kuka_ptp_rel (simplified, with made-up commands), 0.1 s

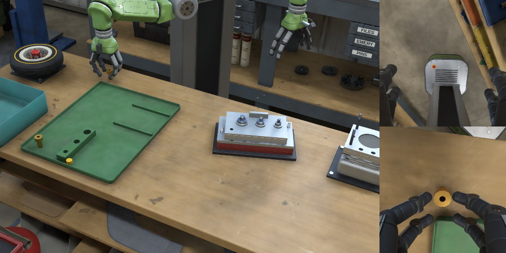R joints 97 -22 46 80 133 130 -2, 39 -537 41, 0 0 -100, 78 62 0, 28, tips 19 -23 147, 18 22 147, -18 23 147, -18 -22 147. L joints -26 -37 79 67 125 141 -118, 385 46 135, 0 0 -100, 0 -100 0, 126, tips 18 74 147, 18 -74 147, -18 -74 147, -18 74 147. Torso joints 787. Base. Camera 1544 -1163 984, -67 45 -60, 54 84 2

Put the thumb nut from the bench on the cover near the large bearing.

; hold
